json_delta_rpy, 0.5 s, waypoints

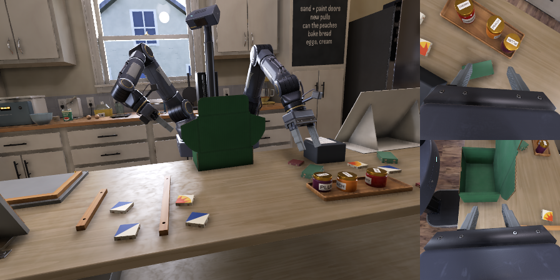R 426 -280 997, 10 71 -70, 99 0 14, 50. L 668 170 933, 44 13 -89, 35 -93 4, 75. Base. Camera 1319 -301 1142, -96 19 -22, 21 98 -6

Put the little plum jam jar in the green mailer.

{"right": {"position": {"x": 0.0, "y": -0.4, "z": 0.0}}, "left": {"position": {"x": 79.1, "y": -42.2, "z": -17.0}, "rotation": {"roll": 2.7, "pitch": -0.2, "yaw": 8.8}}, "base": {"forward": 0.0, "left": -0.1, "turn_left": 0.0}}
